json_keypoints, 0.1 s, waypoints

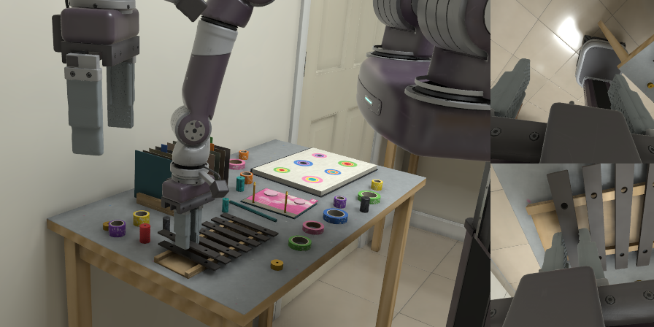R 439 -34 47, 0 0 -100, -54 -84 0, 17. L 466 340 360, 0 0 -100, 0 -100 0, 94. Base. Camera 284 873 515, 6 -95 -32, -99 -8 6
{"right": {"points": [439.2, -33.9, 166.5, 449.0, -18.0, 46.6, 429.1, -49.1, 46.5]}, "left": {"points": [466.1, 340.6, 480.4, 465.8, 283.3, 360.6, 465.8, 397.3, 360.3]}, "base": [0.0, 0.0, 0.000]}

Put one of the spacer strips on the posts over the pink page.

{"right": {"points": [399.6, -108.6, 189.7, 404.4, -100.8, 69.7, 393.7, -117.7, 69.8]}, "left": {"points": [465.9, 339.8, 480.7, 465.7, 282.7, 360.7, 465.7, 396.7, 360.6]}, "base": [0.3, -0.1, 0.000]}
